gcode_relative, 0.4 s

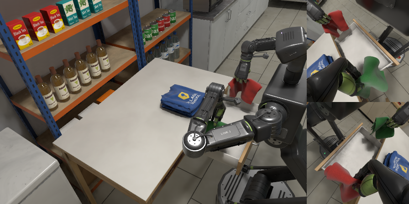R 275 -267 964, 1 -40 -91, -2 91 -40, 4, tips 14 29 125, 22 48 125, 4 48 126, -13 48 122, -27 49 109. L 277 151 961, 1 40 -92, -1 92 40, 5, tips 15 -26 125, 21 -46 124, 5 -46 125, -13 -47 121, -28 -49 109. Base. Camera -27 1015 1872, 49 -59 -64, -82 -57 -10

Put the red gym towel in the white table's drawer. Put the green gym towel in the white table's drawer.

T1 G91 G1 X-0.8 Y-38.4 Z-9.7 A0.0 B0.0 C0.0 S0.3
T2 G91 G1 X-2.3 Y36.6 Z-11.5 A0.4 B0.0 C0.0 S0.0
